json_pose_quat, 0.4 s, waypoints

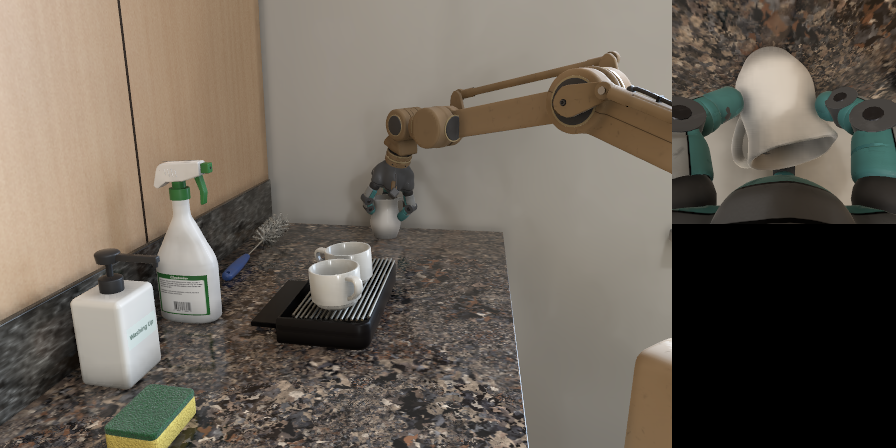R 884 48 80, 37 0 -93, 84 41 34, 63, tips 0 -46 119, 34 19 119, -35 20 120. Camera -202 831 404, 83 -49 -27, -51 -86 -3
{"arm": {"position": [0.884, 0.048, 0.080], "rotation": [0.160, 0.531, 0.826, 0.102], "gripper": 0.063, "thumb": [0.000, -0.046, 0.119], "index": [0.034, 0.019, 0.119], "middle": [-0.035, 0.020, 0.120]}}

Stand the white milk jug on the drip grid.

{"arm": {"gripper": 0.043, "thumb": [0.000, -0.022, 0.109], "index": [0.005, 0.003, 0.099], "middle": [-0.006, 0.003, 0.100]}}
